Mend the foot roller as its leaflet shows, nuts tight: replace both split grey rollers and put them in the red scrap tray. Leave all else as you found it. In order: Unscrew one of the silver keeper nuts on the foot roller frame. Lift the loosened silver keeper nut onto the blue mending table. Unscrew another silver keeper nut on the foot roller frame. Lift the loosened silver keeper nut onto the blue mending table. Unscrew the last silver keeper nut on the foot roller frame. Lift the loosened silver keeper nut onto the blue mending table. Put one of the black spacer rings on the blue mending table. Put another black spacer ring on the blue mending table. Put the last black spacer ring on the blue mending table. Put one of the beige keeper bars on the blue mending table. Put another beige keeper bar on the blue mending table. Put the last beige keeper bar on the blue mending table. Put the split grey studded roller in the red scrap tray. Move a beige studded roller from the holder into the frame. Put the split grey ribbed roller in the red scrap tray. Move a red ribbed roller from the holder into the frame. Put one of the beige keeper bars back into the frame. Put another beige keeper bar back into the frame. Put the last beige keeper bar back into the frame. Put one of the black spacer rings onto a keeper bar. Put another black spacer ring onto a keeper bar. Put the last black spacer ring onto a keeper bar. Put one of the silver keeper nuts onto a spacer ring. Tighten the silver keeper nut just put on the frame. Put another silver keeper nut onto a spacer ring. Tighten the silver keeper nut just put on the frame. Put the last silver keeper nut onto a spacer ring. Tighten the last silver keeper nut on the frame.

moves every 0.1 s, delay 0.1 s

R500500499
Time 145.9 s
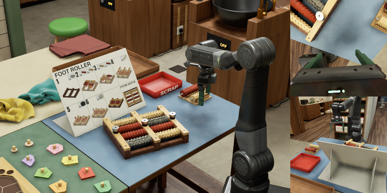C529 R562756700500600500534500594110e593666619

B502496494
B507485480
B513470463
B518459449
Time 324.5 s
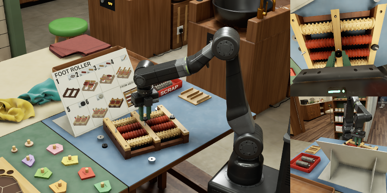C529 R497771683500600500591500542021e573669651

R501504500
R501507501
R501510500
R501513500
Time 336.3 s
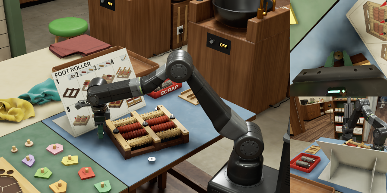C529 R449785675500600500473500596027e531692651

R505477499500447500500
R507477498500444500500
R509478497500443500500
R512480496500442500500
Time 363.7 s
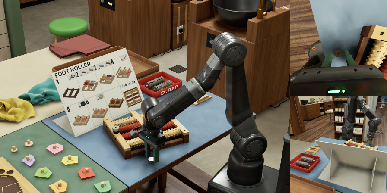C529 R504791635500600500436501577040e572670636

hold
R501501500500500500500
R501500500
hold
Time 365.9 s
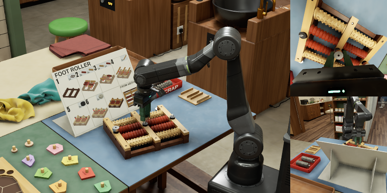C529 R497771683500600500453500412029e572670651

hold
hold
hold
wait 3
R501502499
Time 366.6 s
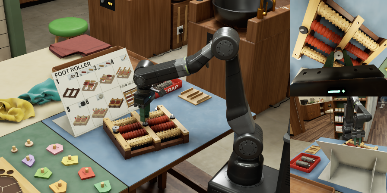C529 R497771683500600500454500411029e572670651

R501504499
R500505500
R500506500
R501507500
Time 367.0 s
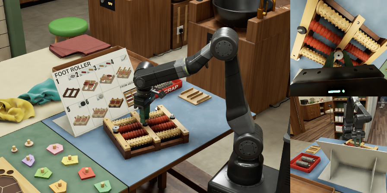C529 R497774683500600500454500411029e571670651

R501506500
R501503500
hold
hold
R501501500499523500500
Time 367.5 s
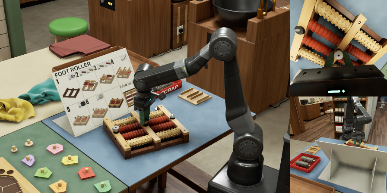C529 R497775683500600500454500411029e570670651

R501501500499546500500
R501501500500553500500
R501501500500554500500
R501501500500554500500
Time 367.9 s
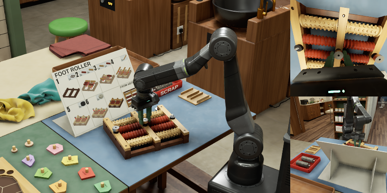C529 R497775683500600500410500457029e570670651

R501501500500554500500
R501501500500555500500
R501501500500555500500
R500501500500554500500
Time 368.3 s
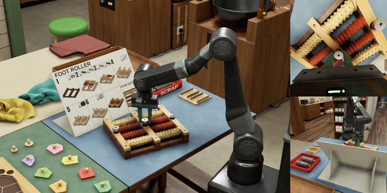C529 R497775683500600500407500538029e570670651

R500501500500554500500
R500501500500554500500
R500501500500554500500
R500501500500555500500
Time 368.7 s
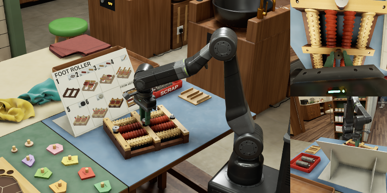C529 R497775683500600500464500593029e570670651

R500501500500555500500
R500501500500554500500
R500501500500554500500
R500501500500554500500
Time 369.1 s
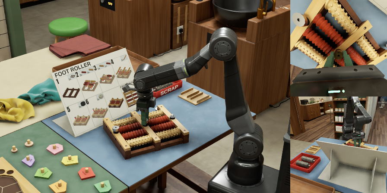C529 R497775683500600500544500590029e570670651

R500501501500554500500
R500501501500555500500
R500501501500555500500
R500501501500554500500
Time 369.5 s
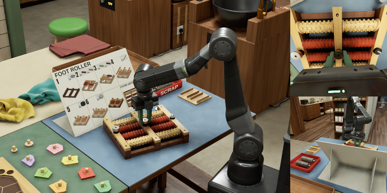C529 R497776683500600500596500528029e570670651

R500501501500554500500
R501501501500554500500
R501501501500555500500
R501501501500555500500
